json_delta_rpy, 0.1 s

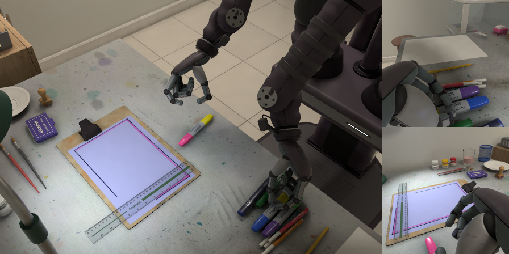R 543 -216 840, 36 50 -79, 82 -58 0, 20, tips 15 16 122, 15 68 123, 7 35 79, -9 32 70, -22 32 62. L 556 104 765, 57 4 -82, 7 -100 0, 0, tips 16 -39 138, 16 -60 139, 6 -35 73, -9 -33 65, -22 -33 58. Camera 1009 310 1523, -45 -50 -74, -75 66 0

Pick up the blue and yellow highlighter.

{"left": {"position": {"x": 0.1, "y": -0.5, "z": 0.1}, "thumb": {"thumb_x": -0.1, "thumb_y": -1.3, "thumb_z": -1.0}, "index": {"index_x": 0.0, "index_y": 0.9, "index_z": -1.0}, "middle": {"middle_x": 0.0, "middle_y": 0.0, "middle_z": -1.3}, "ring": {"ring_x": 0.0, "ring_y": -0.3, "ring_z": -1.2}}}
